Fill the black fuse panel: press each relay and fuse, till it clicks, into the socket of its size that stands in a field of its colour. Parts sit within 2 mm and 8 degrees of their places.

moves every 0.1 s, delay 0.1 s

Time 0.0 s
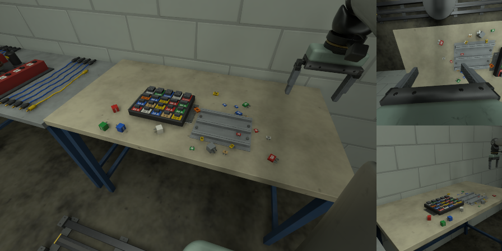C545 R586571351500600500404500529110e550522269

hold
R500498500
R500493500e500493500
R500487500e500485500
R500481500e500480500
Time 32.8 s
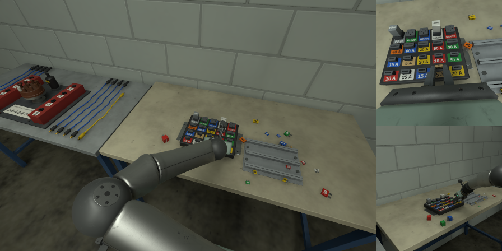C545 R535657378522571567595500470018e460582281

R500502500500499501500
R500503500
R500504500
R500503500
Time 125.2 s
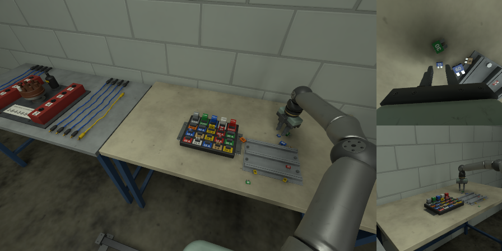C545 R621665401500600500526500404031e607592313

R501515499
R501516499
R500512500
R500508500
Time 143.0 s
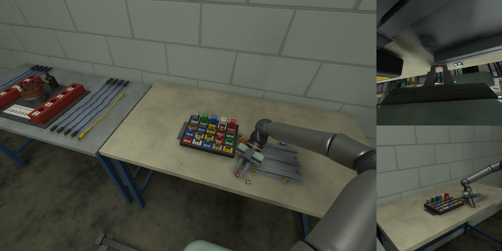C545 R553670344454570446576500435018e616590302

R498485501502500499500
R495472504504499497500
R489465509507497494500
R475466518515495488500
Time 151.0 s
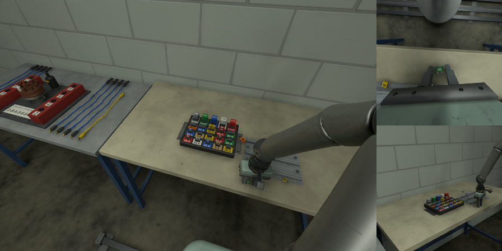C545 R564672336500600500401500516031e575536290

hold
hold
hold
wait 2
R500496501500496500500
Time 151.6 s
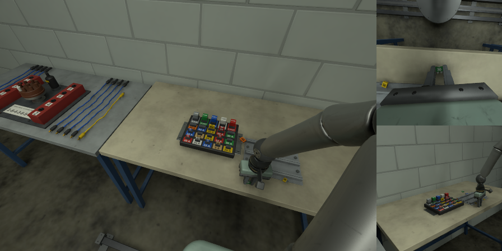C545 R563672336500600500401500516018e575536290

R499492502500491500500
R497492504500482500500
R496494506500473500500
R495497507500466500500
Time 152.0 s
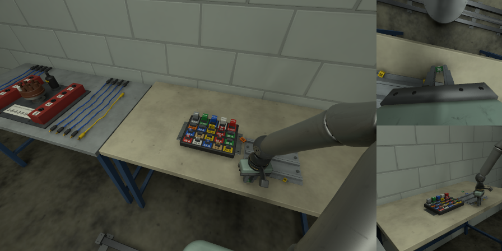C545 R563669337500600500400500495018e576536288

R494498508500460500500e516508502
R494500508500458500500e518510503
R495502507500460500500e516511504
R495504505500466500500e513510505
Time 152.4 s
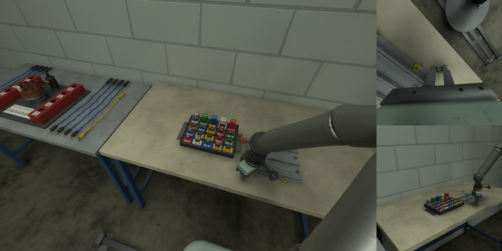C545 R560669341500600500425500434018e584540289

R496505504500474500500e511509505
R498507503500484500500
R499508502500491500500
R500506500
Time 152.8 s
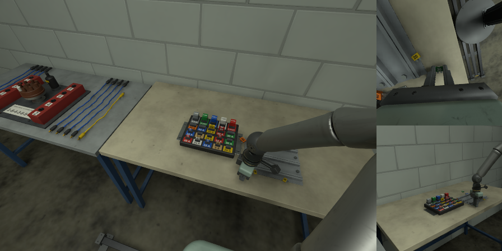C545 R559672342500600500447500415018e588544291

R500502500
hold
R500501500500500500500
R500501500500500500513
hold
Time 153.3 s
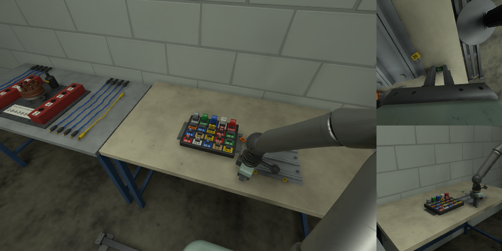C545 R559672342500600500448500415018e588544292

hold
hold
hold
hold
R499500500504500506500
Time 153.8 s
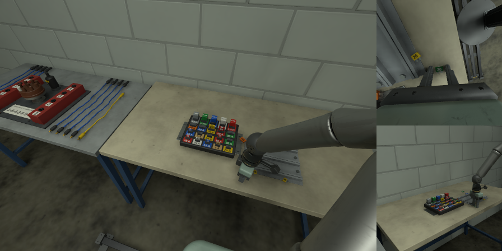C545 R559672342500600500448500415031e588544292

R499498500507500512500
R500497500509501516500
R499497500511500519500
R499498500513500521500
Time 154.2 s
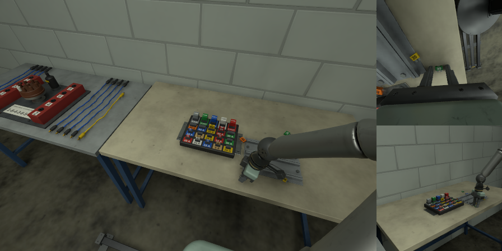C545 R559671342481598511448500415031e596546284

R500498500513500521500
R500499501513500521500
R500500500512500520500
R500501500510500517500
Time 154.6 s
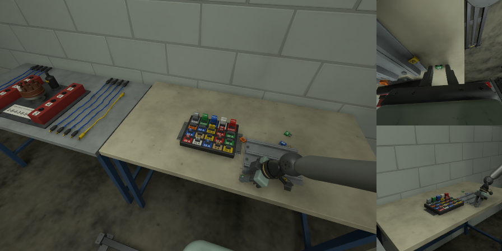C545 R558671342452583529448500415031e620562267

R499501501508500514500
R499502501505500508500
R499502501502501502469
hold
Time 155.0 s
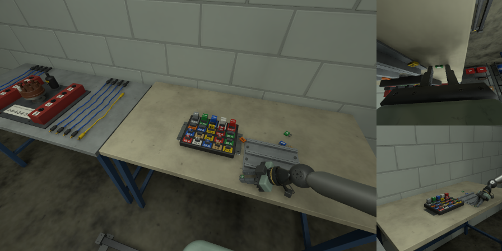C545 R558670342439570537448500415026e633584253

hold
hold
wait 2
R500495500
R500486501499499499500
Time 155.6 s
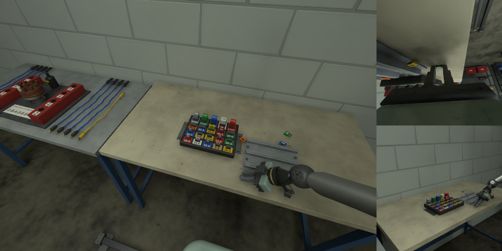C545 R558670342440570538447500415018e633584252

R498475504497494496500e495486503
R497468509495489491500e490478515
R495471516493481485500e483471537
R493478520493474480500
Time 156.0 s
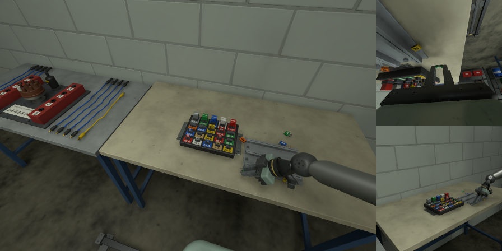C545 R558660344442576530455501411018e630577254

R493485523494472476500
R493489523496471474500
R494492523499471474500
R495495524503471474500
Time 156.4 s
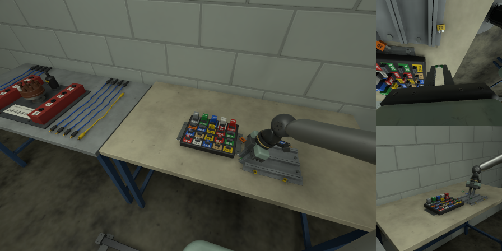C545 R555653354465594502495500400018e617565279

R496497523506471474500e462484536
R496497523508470475500
R497498524511470476500
R496500524514470478500
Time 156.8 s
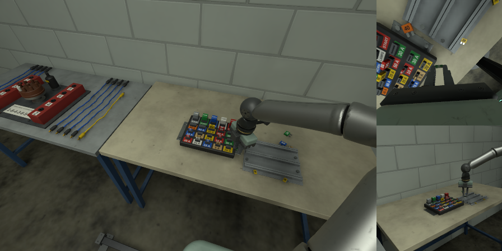C545 R553651364504600502540500408018e600557296

R497501524517471480500e478488507
R498502523518471482500e484490503
R498504523519472485500e490493501
R497505522520474488500e496498501
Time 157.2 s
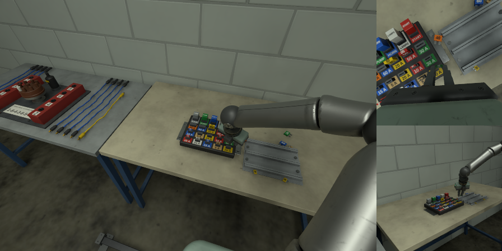C545 R552651375528591532576500435018e590552300

R498507518517478491500e504504502
R498508514514482494500e509510503
R499511509509489497500
R499511504505494499500
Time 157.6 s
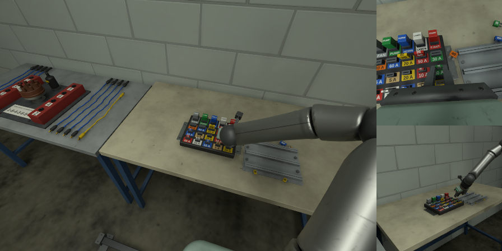C545 R551654384524574563594499465018e590553301

hold
R501502500
hold
hold
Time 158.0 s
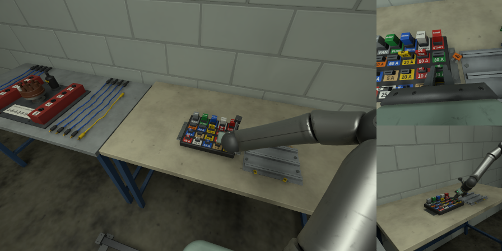C545 R551656385521571567595500470018e592556303

R499501500
R499502501
R500503501
R500503500
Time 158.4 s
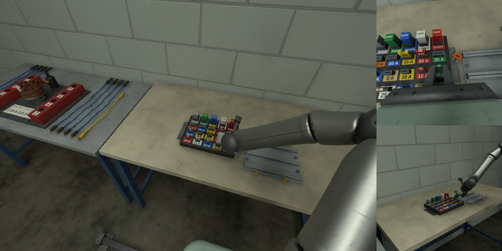C545 R550657385521571567595500470018e592556303

R500503500
R500505500
R500511500
R501516500
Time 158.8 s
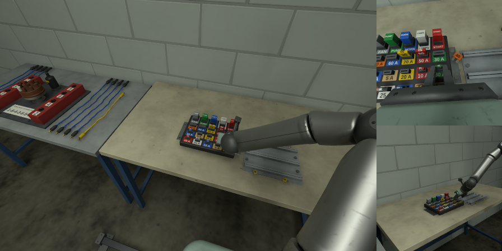C545 R550658385522570568595500470018e592557304

R501516499
R500513500
R500505500
R500500500
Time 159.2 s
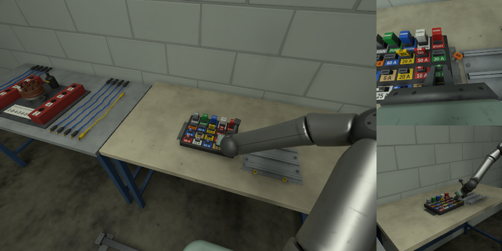C545 R550659385522569569595500470018e593559306

R500498499
hold
hold
R500499499500500500510
R500499499500500500509
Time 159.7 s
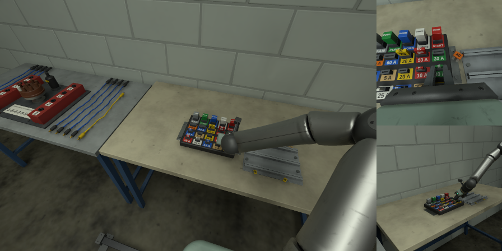C545 R551659385521571567595500470018e592557304

hold
R500500500
hold
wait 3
R502492500499501501500e502496494
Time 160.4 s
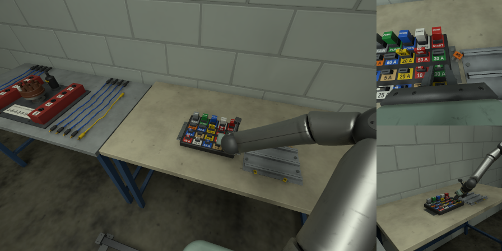C545 R550659385521571567595500470027e592557304

R507484501498502501500
R522484501494505502500
R537487502489508504500e502483479
R552492502484512507500e510492480
